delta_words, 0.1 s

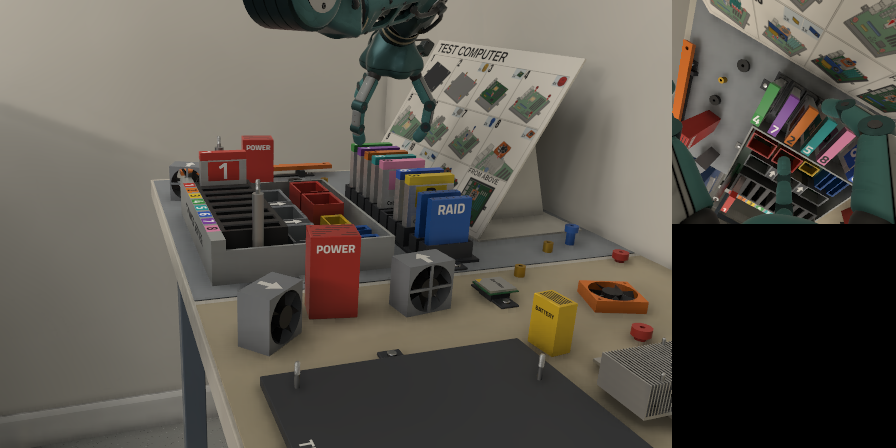R 84 193 1084, -5 98 17, 32 18 -93, 138, tips 0 -116 131, 50 29 153, -51 29 153. Base. Camera 331, 1 32 95, 100 -3 0

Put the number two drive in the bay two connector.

R right 0 open 1t500500501i500500500m500500500 B500500500
